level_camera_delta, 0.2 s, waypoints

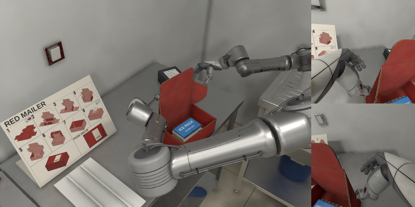R 203 816 1132, -49 75 -45, -68 1 73, 54, tips 13 16 134, 25 86 136, 7 86 136, -12 87 131. L -19 815 927, 49 75 45, 68 0 -74, 54, tips 13 -16 134, 25 -86 136, 7 -86 135, -12 -87 132. Base. Camera 1001, 0 64 77, 100 -1 0

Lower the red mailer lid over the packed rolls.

R496499475500500500498t500501500i500499500m500499500r500499500 L524499501500500500498t500499500i500501500m500500500r500502500 B500500500
